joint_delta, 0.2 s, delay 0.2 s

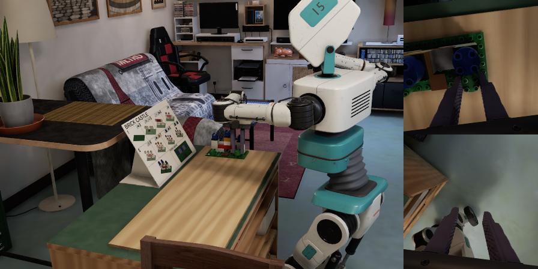R joints 136 92 -114 133 -75 108 -97, 280 -370 194, 0 0 -100, -63 -78 0, 44. L joints 85 9 -92 76 -94 86 -1, 493 5 48, 0 0 -100, -93 -37 0, 30. Torso joints 334. Base. Camera -652 1535 803, 63 -70 -33, -76 -65 -4

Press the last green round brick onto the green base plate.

L497498498500498497495470 B500500500
